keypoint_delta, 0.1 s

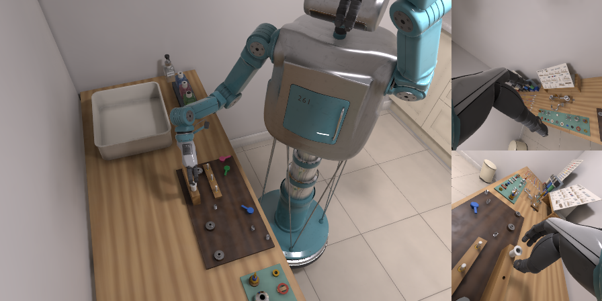R -124 984 756, 1 100 -5, 13 -5 -99, 44, tips 15 17 124, 24 76 125, 6 76 125. L 214 266 555, -9 98 -16, 46 19 87, 96, tips 15 12 123, 21 -106 124, 4 -106 125. Base. Camera 1133, 0 75 66, 100 0 0

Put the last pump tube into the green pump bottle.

R502506485497501502503499494t500500500i500500500m500500500 L500500501
